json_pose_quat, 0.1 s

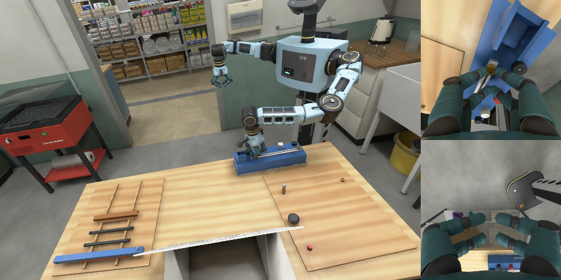R 362 -341 235, 0 0 -100, -87 50 0, 13, tips 19 -15 109, 19 14 109, -19 15 109, -19 -15 109. L 537 125 92, -16 1 -99, -9 -100 0, 8, tips 18 12 130, 19 -13 130, -19 -5 130, -19 5 130. Base. Camera 1083 678 770, -39 -70 -60, -81 57 -14
{"right": {"position": [0.362, -0.341, 0.235], "rotation": [0.001, -0.500, 0.866, 0.000], "gripper": 0.013, "thumb": [0.019, -0.015, 0.109], "index": [0.019, 0.014, 0.109], "middle": [-0.019, 0.015, 0.109], "ring": [-0.019, -0.015, 0.109]}, "left": {"position": [0.537, 0.125, 0.092], "rotation": [0.003, -0.996, 0.047, 0.080], "gripper": 0.008, "thumb": [0.018, 0.012, 0.130], "index": [0.019, -0.013, 0.130], "middle": [-0.019, -0.005, 0.130], "ring": [-0.019, 0.005, 0.130]}, "base": [0.000, 0.000, 0.000]}

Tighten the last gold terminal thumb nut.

{"right": {"position": [0.362, -0.341, 0.234], "rotation": [0.000, -0.500, 0.866, 0.000], "gripper": 0.012, "thumb": [0.019, -0.014, 0.109], "middle": [-0.019, 0.014, 0.108], "ring": [-0.019, -0.014, 0.108]}, "left": {"position": [0.539, 0.130, 0.092], "rotation": [0.014, -0.979, 0.185, 0.079], "gripper": 0.000, "thumb": [0.019, -0.010, 0.119], "index": [0.019, 0.019, 0.110], "middle": [-0.019, 0.025, 0.107], "ring": [-0.019, -0.024, 0.108]}}
